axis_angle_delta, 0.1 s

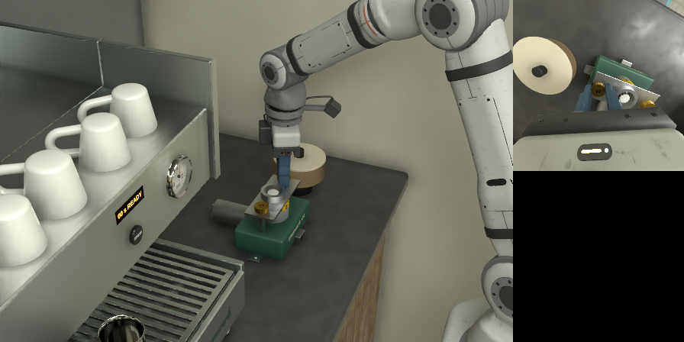R 517 -203 97, 0 0 -100, -43 90 0, 25. Base. Camera 121 906 864, 32 -78 -54, -93 -37 0

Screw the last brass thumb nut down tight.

position: -0.3 -0.1 0.1; rotation: -0.01 0.02 -1.00 28.5; gripper: 1.5
base: 0.0 0.0 0.0
